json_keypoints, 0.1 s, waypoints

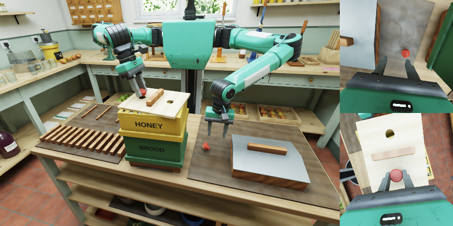R 723 -67 317, 3 31 -95, 100 -10 0, 34. L 657 238 112, 0 0 -100, 0 -100 0, 52. Camera 1273 218 587, -81 -25 -52, -28 96 -4
{"right": {"points": [718.7, -103.4, 430.7, 695.6, -64.0, 316.5, 749.6, -69.3, 316.7]}, "left": {"points": [657.0, 238.1, 232.2, 656.9, 201.4, 112.3, 657.0, 273.8, 112.1]}}

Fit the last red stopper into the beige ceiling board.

{"right": {"points": [718.4, -108.8, 429.6, 700.4, -64.9, 317.2, 744.7, -69.2, 317.2]}, "left": {"points": [656.8, 238.4, 232.1, 657.2, 201.9, 112.2, 656.7, 274.3, 112.0]}}
